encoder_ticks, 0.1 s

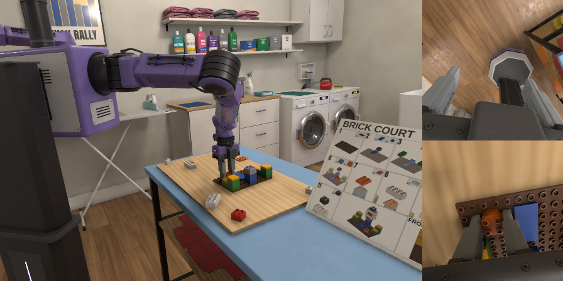R joints 89 105 56 117 54 69 -49, 298 -479 38, 0 0 -100, 73 -68 0, 30. L joints 153 49 36 102 -23 -102 64, 478 292 387, 0 0 -100, 0 -100 0, 94. Torso joints 816. Camera -642 -679 444, 93 25 -27, 24 -97 -6
3059,3242,2686,3377,2658,2834,1485,30,3787,2606,2460,3212,1786,890,2781,94,816

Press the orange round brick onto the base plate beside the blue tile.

3059,3241,2686,3376,2659,2835,1485,0,3787,2606,2460,3213,1785,891,2781,94,816
